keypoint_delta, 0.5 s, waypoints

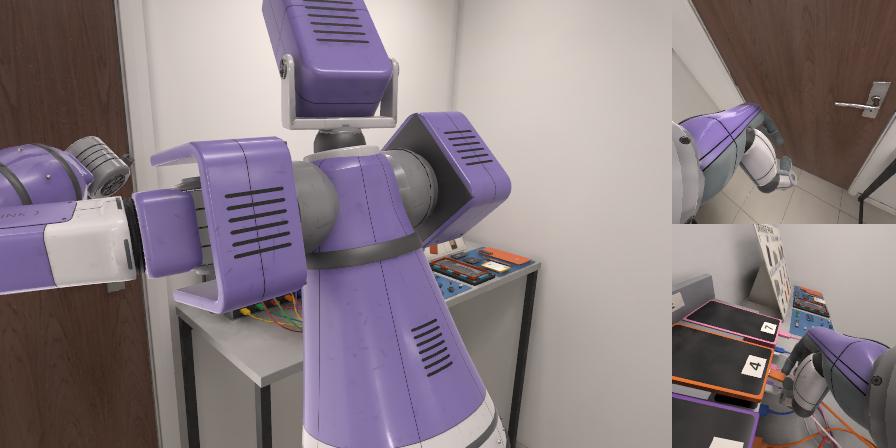R -55 477 1272, -16 96 25, 86 1 50, 0, tips 12 36 106, 19 53 108, 7 43 73, -10 41 64. L -437 295 792, 3 94 34, 100 0 -9, 12, tips 18 -28 106, 18 -66 108, 6 -44 74, -10 -40 66. Base. Camera 1428, 0 27 96, 100 -1 0

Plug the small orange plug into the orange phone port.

R500501505499500500499500500t506502500i500498499m500500500r500500500 L499501502505499498496499499t500500501i500500499m500500500r500500500 B500500500
